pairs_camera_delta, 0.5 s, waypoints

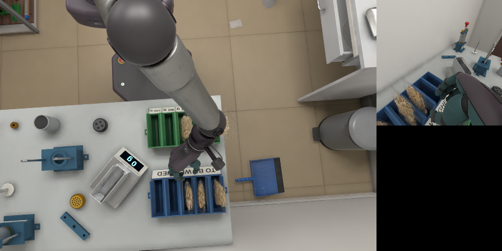R 0 158 822, 18 55 82, -93 37 -4, 30, tips 15 24 124, 21 69 126, 4 69 125, -13 70 122, -28 72 109. Base. Camera 1037, 0 -10 -99

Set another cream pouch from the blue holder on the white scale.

position x=-1 y=+3 z=+11 rotation rx=-0.1 ry=+0.1 rz=+0.1 grip=-1 thumb thumb_x=+0 thumb_y=+0 thumb_z=+0 index index_x=+0 index_y=+0 index_z=+0 middle middle_x=+0 middle_y=+0 middle_z=+0 ring ring_x=+0 ring_y=+0 ring_z=+0 little little_x=+0 little_y=+0 little_z=+0 | base forward=+0 left=+1 turn_left=+0.0
